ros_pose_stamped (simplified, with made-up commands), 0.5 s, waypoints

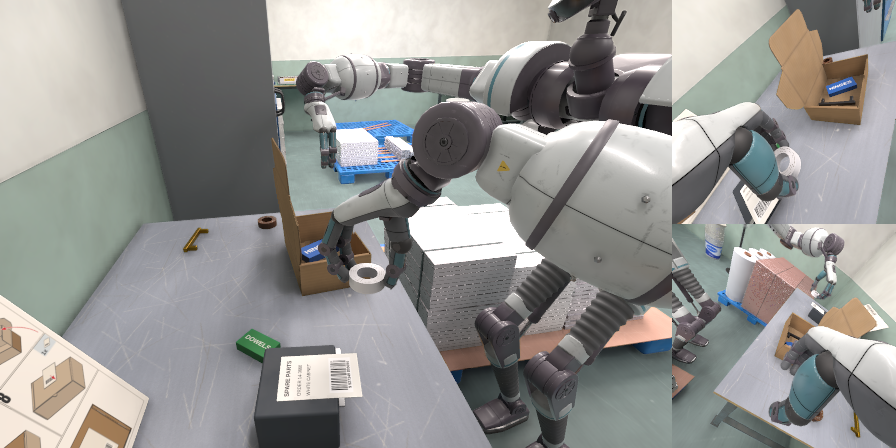R 544 -488 179, 0 -1 -100, 17 99 -1, 61, tips 21 17 153, 30 99 154, 6 99 154. L 688 131 178, 0 0 -100, -67 74 0, 49, tips 21 -20 153, 30 -89 154, 5 -89 155. Base. Camera 892 564 496, -30 -84 -44, -94 34 -2
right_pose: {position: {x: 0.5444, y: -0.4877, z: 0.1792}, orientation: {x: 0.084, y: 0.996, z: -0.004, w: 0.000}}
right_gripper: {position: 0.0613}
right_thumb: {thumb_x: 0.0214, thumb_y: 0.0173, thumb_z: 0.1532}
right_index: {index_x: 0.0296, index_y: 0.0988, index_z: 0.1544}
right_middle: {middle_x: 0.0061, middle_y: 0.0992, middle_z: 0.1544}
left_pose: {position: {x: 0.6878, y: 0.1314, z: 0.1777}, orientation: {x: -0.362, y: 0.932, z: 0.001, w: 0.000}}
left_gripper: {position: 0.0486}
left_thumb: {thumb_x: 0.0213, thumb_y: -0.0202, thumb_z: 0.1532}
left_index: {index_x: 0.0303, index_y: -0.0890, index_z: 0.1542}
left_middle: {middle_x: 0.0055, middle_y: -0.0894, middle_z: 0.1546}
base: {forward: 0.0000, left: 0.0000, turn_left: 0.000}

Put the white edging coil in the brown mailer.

right_pose: {position: {x: 0.5446, y: -0.4878, z: 0.1794}, orientation: {x: 0.084, y: 0.996, z: -0.003, w: 0.001}}
right_gripper: {position: 0.0612}
right_thumb: {thumb_x: 0.0215, thumb_y: 0.0169, thumb_z: 0.1532}
right_index: {index_x: 0.0296, index_y: 0.0993, index_z: 0.1544}
right_middle: {middle_x: 0.0061, middle_y: 0.0983, middle_z: 0.1539}
left_pose: {position: {x: 0.6653, y: -0.0683, z: 0.1673}, orientation: {x: -0.263, y: 0.965, z: 0.001, w: -0.001}}
left_gripper: {position: 0.0336}
left_thumb: {thumb_x: 0.0224, thumb_y: -0.0364, thumb_z: 0.1511}
left_index: {index_x: 0.0300, index_y: -0.0787, index_z: 0.1522}
left_middle: {middle_x: 0.0056, middle_y: -0.0832, middle_z: 0.1531}
